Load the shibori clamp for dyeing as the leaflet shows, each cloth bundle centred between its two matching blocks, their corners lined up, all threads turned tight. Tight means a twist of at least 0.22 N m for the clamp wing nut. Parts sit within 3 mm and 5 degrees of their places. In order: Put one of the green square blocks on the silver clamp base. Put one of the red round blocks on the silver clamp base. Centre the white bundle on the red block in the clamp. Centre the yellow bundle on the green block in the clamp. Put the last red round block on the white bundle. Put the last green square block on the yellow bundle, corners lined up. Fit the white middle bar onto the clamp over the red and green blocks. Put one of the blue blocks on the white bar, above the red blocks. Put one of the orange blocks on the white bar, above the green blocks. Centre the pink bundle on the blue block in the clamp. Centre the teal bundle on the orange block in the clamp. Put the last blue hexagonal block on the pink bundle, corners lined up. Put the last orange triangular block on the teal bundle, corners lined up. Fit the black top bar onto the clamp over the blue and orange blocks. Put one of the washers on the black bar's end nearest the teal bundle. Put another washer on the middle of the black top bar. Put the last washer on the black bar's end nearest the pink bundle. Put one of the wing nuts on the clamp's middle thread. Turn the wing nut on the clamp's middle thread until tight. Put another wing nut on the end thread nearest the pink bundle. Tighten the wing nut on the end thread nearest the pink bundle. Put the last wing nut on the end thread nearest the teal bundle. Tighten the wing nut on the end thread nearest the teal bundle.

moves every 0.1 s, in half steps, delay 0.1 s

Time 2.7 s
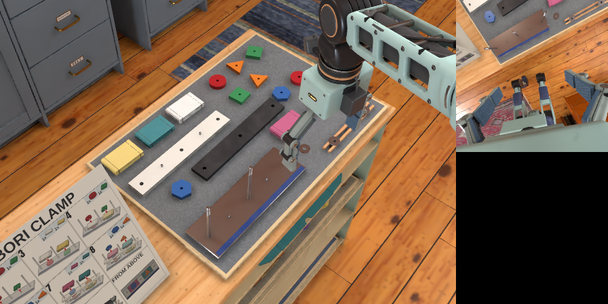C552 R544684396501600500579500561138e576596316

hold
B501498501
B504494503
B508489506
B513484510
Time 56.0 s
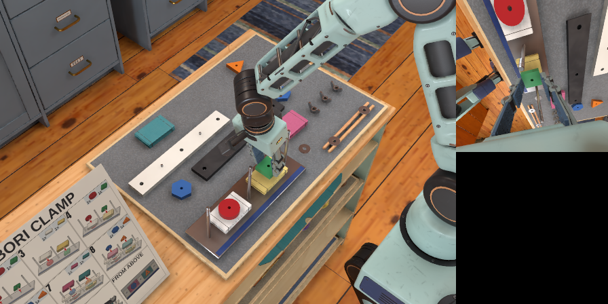C552 R526743431517597518425501566041e569607407

R500500500
hold
hold
R498506499
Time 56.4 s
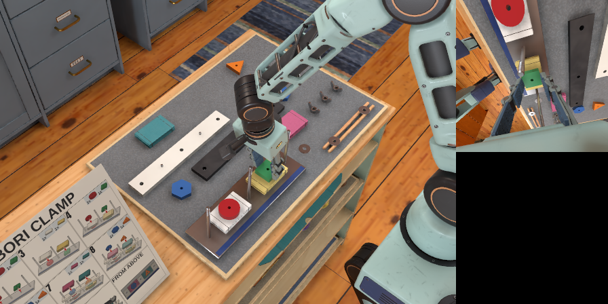C552 R526745431516597518424500565041e568608407

R498514499
R498512501500498500500
hold
hold
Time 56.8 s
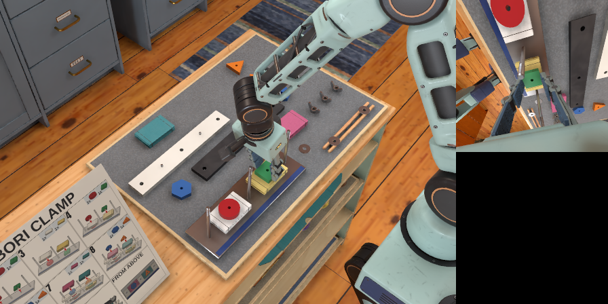C552 R526746431516597518424500565041e567608408

R499508502500500500522
hold
hold
hold
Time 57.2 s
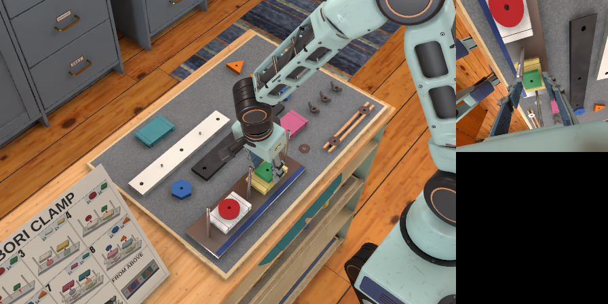C552 R525747431517597518424501565056e566609408

hold
hold
R498488499
R496464501
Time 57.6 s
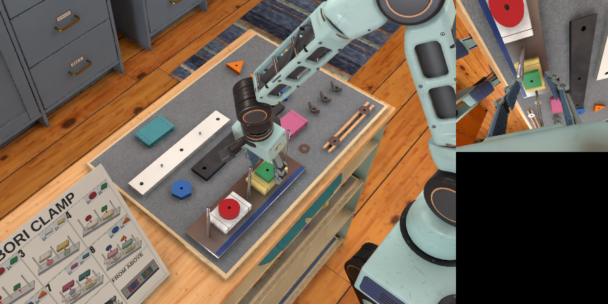C552 R526747431516597518424501565063e566609408

R476450512497500503500
R442460529492500506500
R411476543490500507500
R401486546490500507500
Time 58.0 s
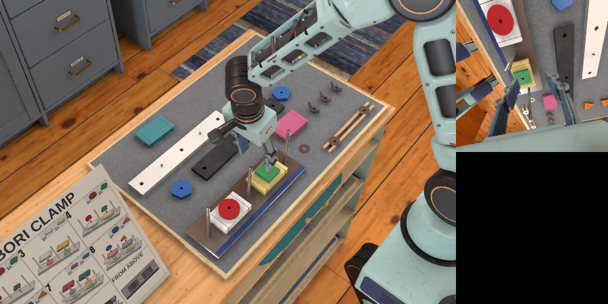C552 R517738435513598515424500565063e570607408

R399490546491500510500e467544555
R399492546491500510500
R401496546491500510500
R402502544490500512500
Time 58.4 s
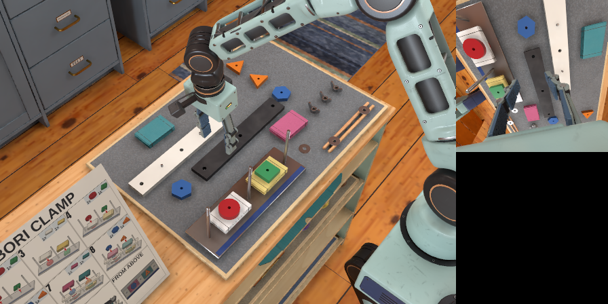C552 R495736445508599507424501565063e562617419

R408520544490500512500
R423548536493500508500
R445566526496500507500
R471568513
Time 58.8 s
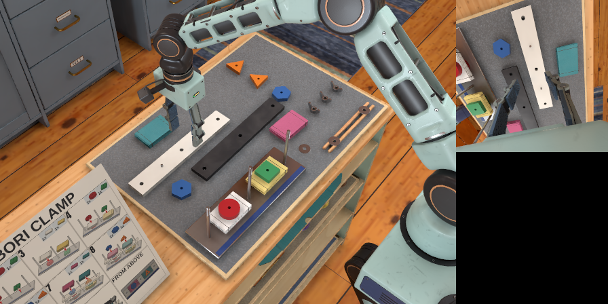C552 R477742454502600500424502565063e552632428

R493552504
R501526498
hold
hold
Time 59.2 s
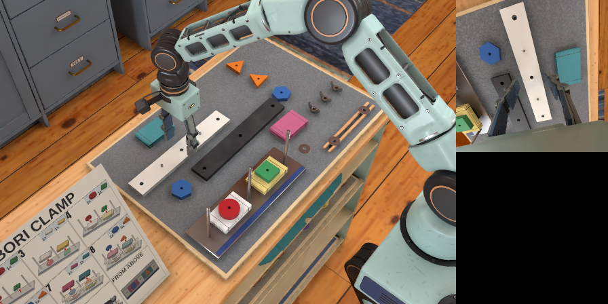C552 R475751455501600500424500565063e548639431

hold
R500514500
R500528500
R500536500
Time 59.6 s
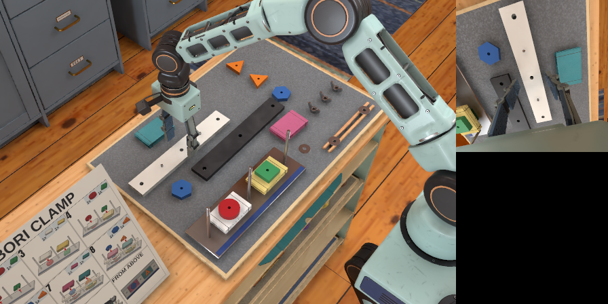C552 R475753455500600500424500565063e548639431

R500530500
R500518500
hold
hold
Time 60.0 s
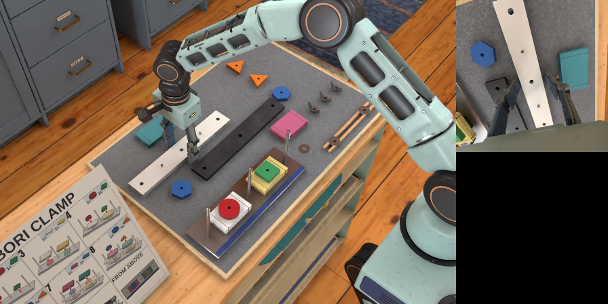C552 R475758455500600500424500565063e546642432

R500500500
R500500500500500500460
R500500500500500500460
R500500500500500500460
R500500500500500500460
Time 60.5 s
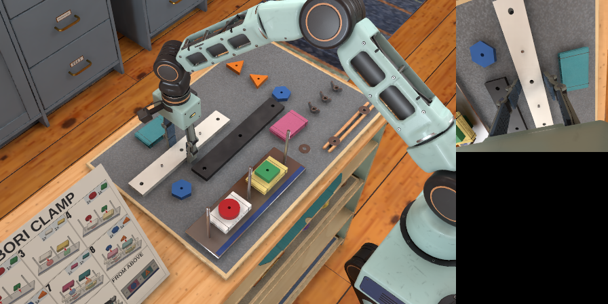C552 R475758455500600500424500565050e546642432

R500500500500500500490
R500500500500500500490
R500496500500500500490
R500472500
R500440500
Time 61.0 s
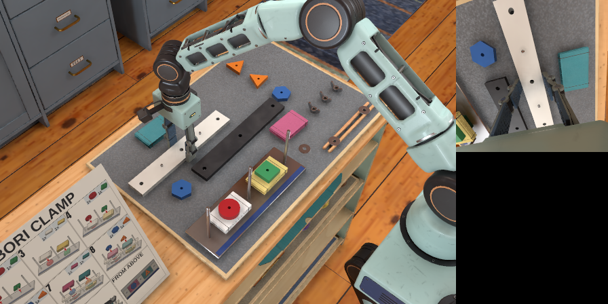C552 R475758455500600500424500565049e546642432

R500410500
R503394497
R514390487
R530396475
